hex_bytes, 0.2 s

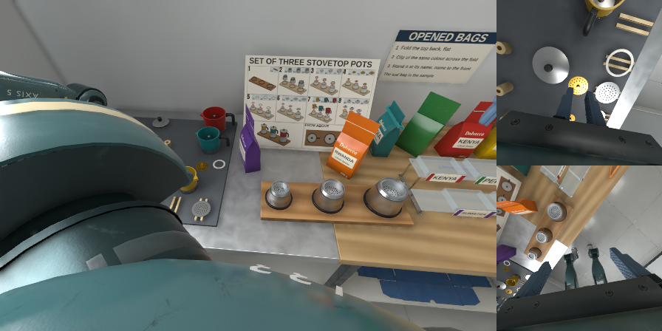R 356 161 199, 0 100 0, 71 0 -71, 110. L -340 452 417, 1 100 1, -8 1 -100, 23. Base. Head 45 47. Camera 537, 0 73 68, 100 0 0

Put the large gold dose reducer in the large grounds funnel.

80080080080080080000078A80E8CC800800800CB5800800800800800
